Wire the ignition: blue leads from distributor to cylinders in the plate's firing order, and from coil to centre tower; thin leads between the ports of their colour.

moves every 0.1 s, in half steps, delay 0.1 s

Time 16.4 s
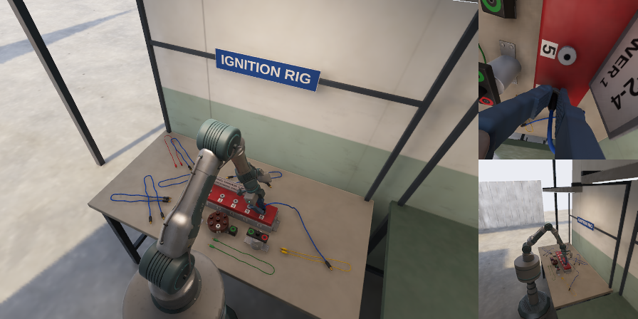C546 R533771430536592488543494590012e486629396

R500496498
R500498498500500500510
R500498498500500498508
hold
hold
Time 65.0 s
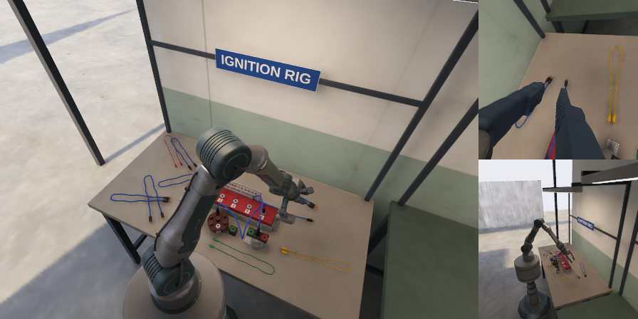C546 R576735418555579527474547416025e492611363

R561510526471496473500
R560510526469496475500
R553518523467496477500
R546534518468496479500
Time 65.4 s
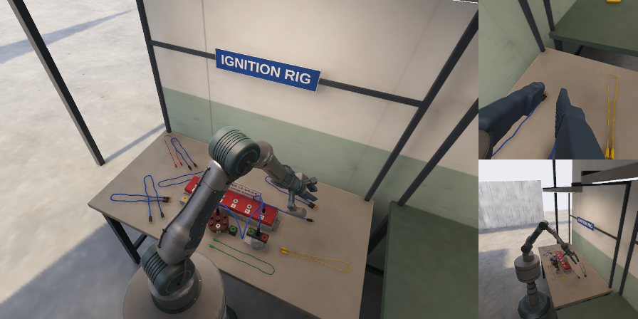C546 R589737424568572513485532406025e498619374

R530566509470494481500
R514592501472494483500
R503608495475496484500
R497608496479496487500
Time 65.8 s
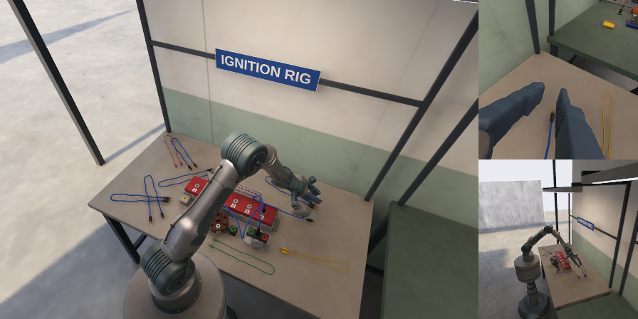C546 R597750426577564501491512401025e505633386

R497602496486496492500
R497594494493498495500
R497580496
R496562499498500498500
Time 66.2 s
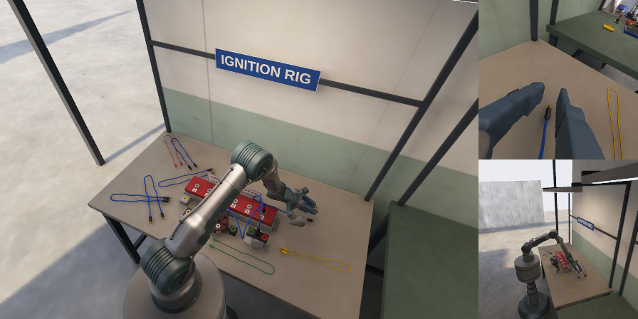C546 R597772426581559495494501400025e511651395

R498534498
hold
hold
hold
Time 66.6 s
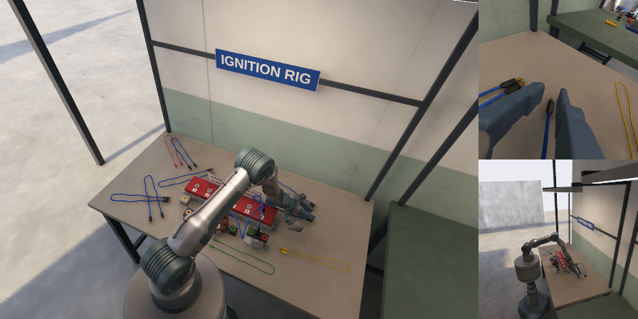C546 R597781426581558495494500400025e514659398

hold
hold
R499512496502498510500
R501526494503498518500
R504534491502498522500
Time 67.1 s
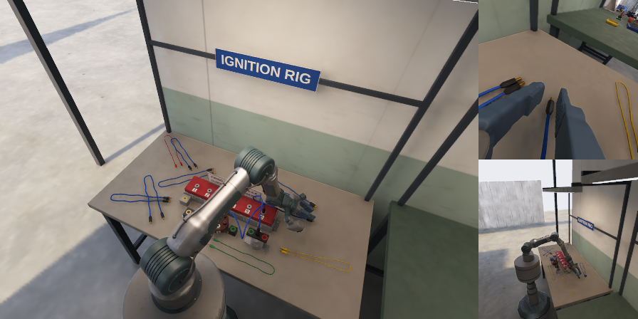C546 R597782426580560495494500400025e514659398

R503534491502498520500
R495524495501498514500
R489514496
hold
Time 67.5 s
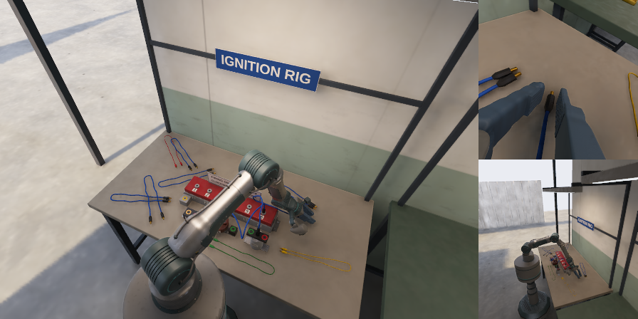C546 R597789425571570497495500400025e517661395

hold
hold
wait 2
R496498503500502500494
R493500507500502502500
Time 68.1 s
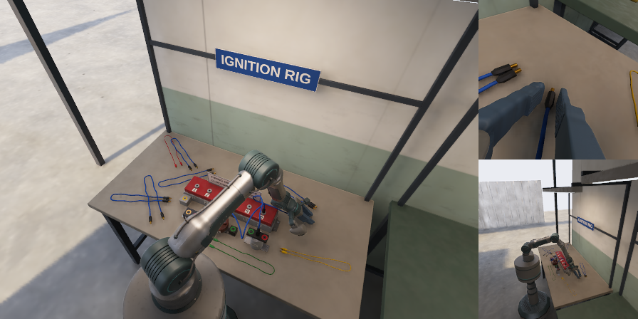C546 R597790425571571497496500400025e517661395

hold
hold
hold
R498496498500500500481
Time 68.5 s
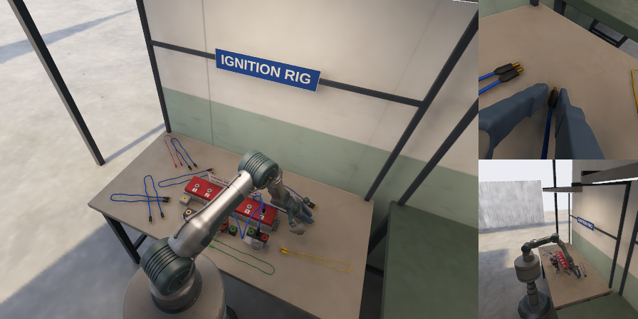C546 R596790426570571496495500400019e517661396

hold
hold
hold
hold
